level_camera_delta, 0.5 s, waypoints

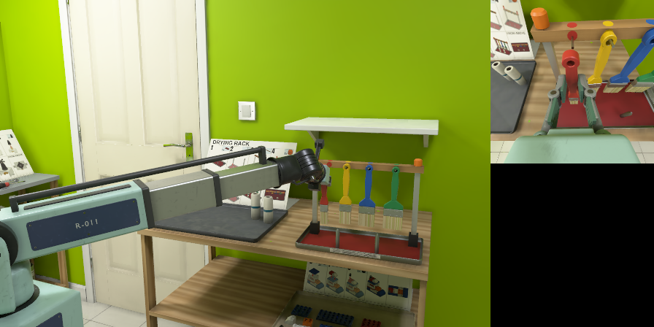R 243 323 1320, 36 41 84, 92 -1 -39, 20. Base. Camera 1337, 0 19 98, 100 2 0

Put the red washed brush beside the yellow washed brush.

R506500507501500501488 B500500500
